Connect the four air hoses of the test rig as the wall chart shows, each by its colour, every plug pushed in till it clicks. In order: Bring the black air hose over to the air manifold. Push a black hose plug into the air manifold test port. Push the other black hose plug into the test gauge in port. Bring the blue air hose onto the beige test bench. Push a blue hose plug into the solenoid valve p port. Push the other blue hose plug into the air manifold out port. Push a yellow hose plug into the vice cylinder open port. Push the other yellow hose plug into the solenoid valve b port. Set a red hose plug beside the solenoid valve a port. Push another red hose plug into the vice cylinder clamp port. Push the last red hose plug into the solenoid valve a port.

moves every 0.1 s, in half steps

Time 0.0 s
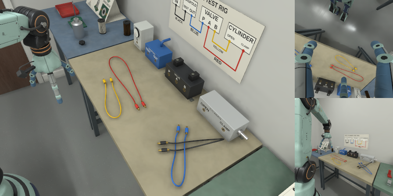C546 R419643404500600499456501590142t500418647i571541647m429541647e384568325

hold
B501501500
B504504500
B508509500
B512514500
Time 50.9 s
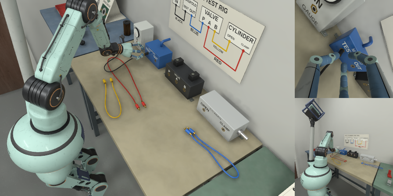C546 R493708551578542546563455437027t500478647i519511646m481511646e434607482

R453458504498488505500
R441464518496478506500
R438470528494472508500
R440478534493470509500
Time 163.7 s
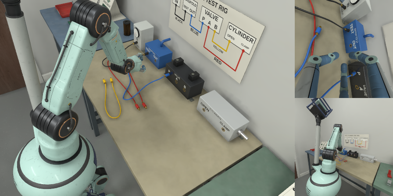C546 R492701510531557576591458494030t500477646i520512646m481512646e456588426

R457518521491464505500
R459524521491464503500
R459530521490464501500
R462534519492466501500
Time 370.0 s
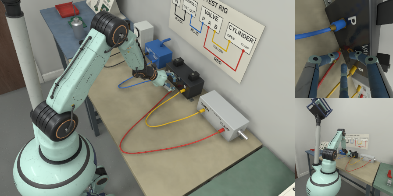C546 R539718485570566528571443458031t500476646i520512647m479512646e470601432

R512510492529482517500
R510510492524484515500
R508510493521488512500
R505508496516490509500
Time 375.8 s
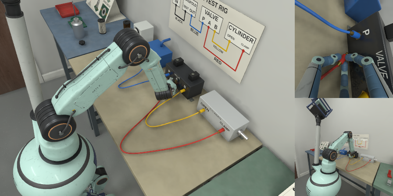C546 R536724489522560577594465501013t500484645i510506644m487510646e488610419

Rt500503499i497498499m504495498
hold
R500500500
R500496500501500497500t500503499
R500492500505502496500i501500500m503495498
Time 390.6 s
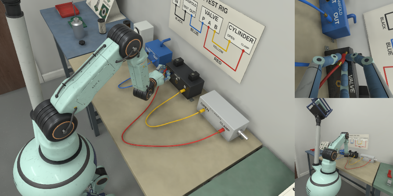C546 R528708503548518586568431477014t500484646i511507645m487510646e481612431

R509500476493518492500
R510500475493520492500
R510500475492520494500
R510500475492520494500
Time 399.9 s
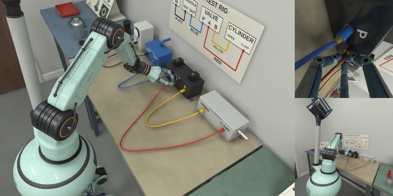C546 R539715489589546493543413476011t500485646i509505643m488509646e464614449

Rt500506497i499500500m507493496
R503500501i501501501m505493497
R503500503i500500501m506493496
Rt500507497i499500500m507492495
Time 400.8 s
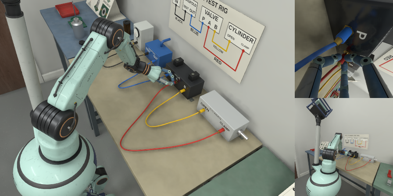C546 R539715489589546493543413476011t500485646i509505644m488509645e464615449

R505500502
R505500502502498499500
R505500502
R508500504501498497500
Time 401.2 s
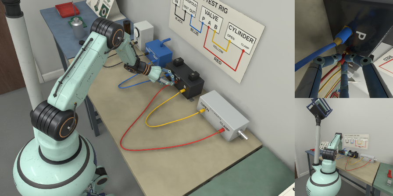C546 R539715490589545494543413476010t500485645i508505644m488509645e464615448

R508502504
R505502502i499499499m509491495
R505500502501498497500
hold
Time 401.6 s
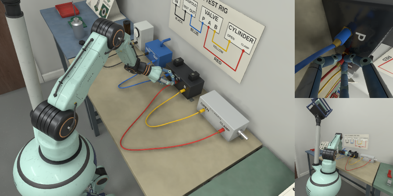C546 R540715490590544495542412476008t500485645i507504643m488509645e464615449

Ri497498498m508492495
hold
Ri499499499
hold
R502500499
R499500498502498499500t500506497m506494496
R499500496504496499500t500502499m502498499
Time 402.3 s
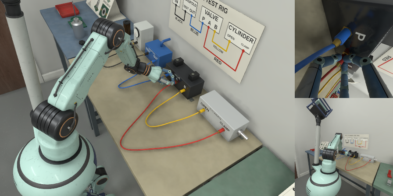C546 R540715490590544496542412476007t500486645i506503642m489509645e464615448

R499502496506494500500t500499500i501501500m499500500
R498504494510490499500t500497500i503502500m497501500
R499504492514486497500t500497500
R499506490516484497500
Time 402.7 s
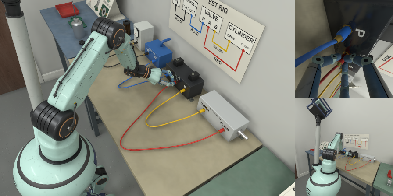C546 R540716489590543506543414472013t500483645i508504642m487511645e465613446

R497506491518482496500
R491504486517482494500
R486502484516482497500
R485502488512486498500i498499500
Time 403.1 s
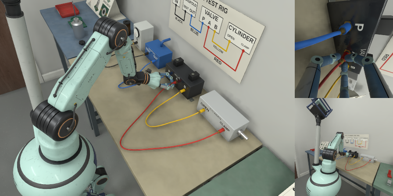C546 R537717487589538523544417467015t500482645i510505642m486510645e468611443

R489502491508492499500t500501500
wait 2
R500500500i498499499
hold
Rt500501501i506504503m500498501
Rt500502500i500501501m503496499
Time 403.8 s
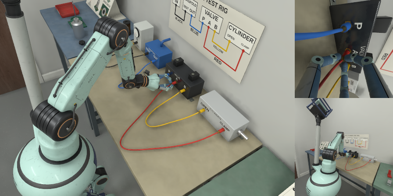C546 R536717486589537528545418466014t500483645i510505643m486510645e468611443

Rt500503499i498499500m505496498
Rt500505498i494497498m506496497
Rt500502501i501500503m500499502
R503500501t500501500i500500501m500499500
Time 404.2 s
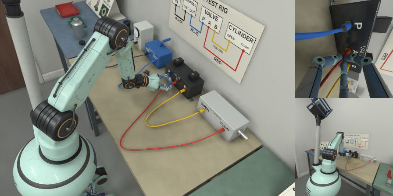C546 R536717486589537528545418466009t500486646i509506645m489507645e468611443

R505498502t500506497i493496496m508495496
R506498504t500509496i490494494m512493494
R506498506t500504499i496497498m506497498
R507498508t500504499i496498498
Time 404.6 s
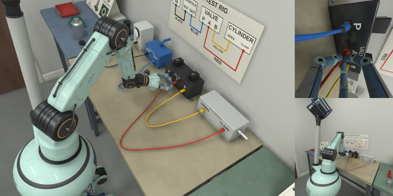C546 R536716487589537528545418466006t500487645i508504644m489506645e468611442

R510498509t500505498i495497498m507497497
Rt500506497i494497497m508496495
R508500504t500507497i495497498m509494495
Ri494497497m510494494
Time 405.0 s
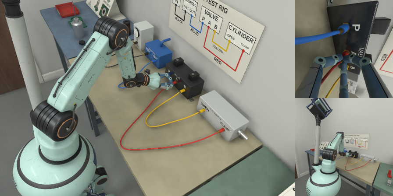C546 R537716487589537528545418466004t500488645i505503643m489506645e468611442

Rt500508496i493496496m512493493
Rt500509496m513493493
R505500502t500510495i492495495m514492492
R505498502i491495494m515492491
R508496504t500511494i490494493m516491490
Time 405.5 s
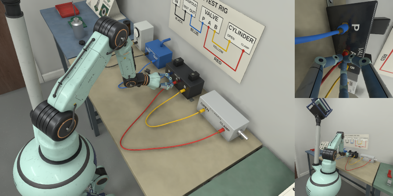C546 R537716487589537528545418466003t500489645i505503642m489506645e468610442

R508498506t500512494i489494493m517491490
R511498507t500513493i488493492m518490488
R513500506i488493492m520490488
R515502507t500514493i487492491m521489487
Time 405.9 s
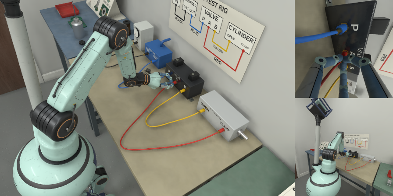C546 R537715487589537528545418466002t500489645i504502642m488505645e468610442

R518502509t500514492i486492490m522489486
R518504511t500515492m523489485
R516504509501500497500
R516502509
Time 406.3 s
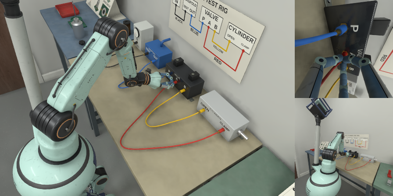C546 R538715488589537528545417466002t500490644i503503642m488505646e469611442

hold
R510502505
R507502502
R507502502
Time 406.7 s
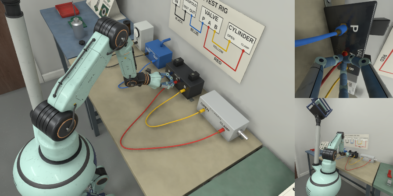C546 R538715488589536528545417466002t500490644i504503642m488505646e469611442

hold
hold
R504504501
R501504497
R499506496i485491489
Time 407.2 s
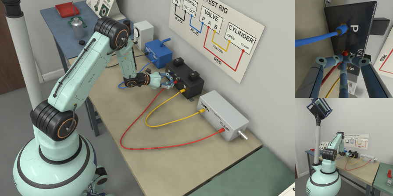C546 R538715488589536528544417465002t500490645i504503642m489506646e469611443

R496506495
hold
Rt500515491i484490488m523487484
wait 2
R499502496t500513493i486491490m521488486
R501500497t500504497i497496497m511493493
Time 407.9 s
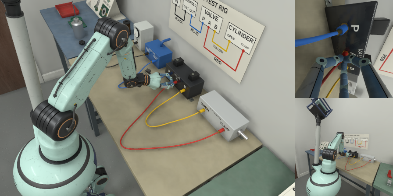C546 R538716488589536528544417465002t500491644i504504643m489507646e469611443

Rt500493501i509504502m498501499
Rt500490502i513506504m494503501
Rt500489502i514507504m493504501
Ri508504502m494503501
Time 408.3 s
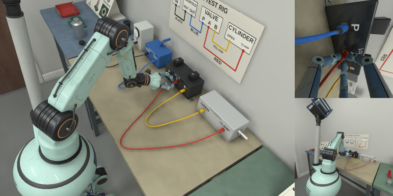C546 R538716488589536528545417465018t500482646i514508646m485509646e469611442

Rt500498500i503502501m497501500
Rt500499500i503502500m498501500
R496496501
R492492501t500497500i504502500m497502500
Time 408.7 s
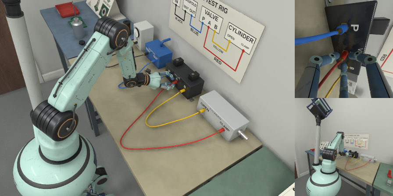C546 R537715488589536528545417466027t500478647i519511646m482510647e469611442

R484486501
R477478502t500495500i504503500m495503500
R469466496i503502500
R462456488t500494500i505503500m495503500
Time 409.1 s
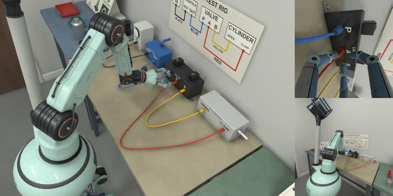C546 R532709487589536528545417466037t500473647i523513646m477513647e465606441

R450448479
R443444471t500495500i505503500m496503500
R442444467m497502500
R444446467t500497500i503502500m496502500
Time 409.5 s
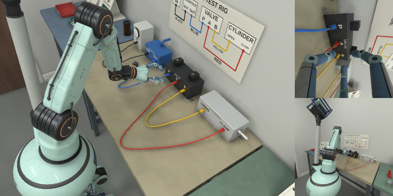C546 R519697481589536528545417466047t500468647i528516646m473516647e456594434

R454458471t500498500
R465468478
R482484489
hold
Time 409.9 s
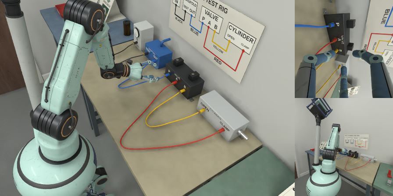C546 R513691477589536528544417466051t500466647i529517646m471517647e450587429

hold
hold
hold
hold
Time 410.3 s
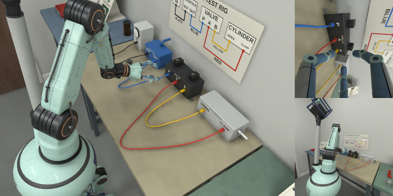C546 R513691477589536528544417466051t500466647i529517646m470517647e450587429

hold
hold
hold
hold
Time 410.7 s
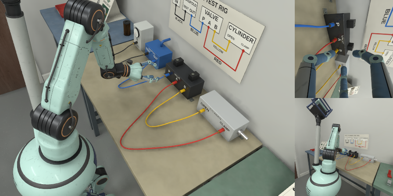C546 R513691477589536528544417466051t500466647i529517646m470517647e450587429

done
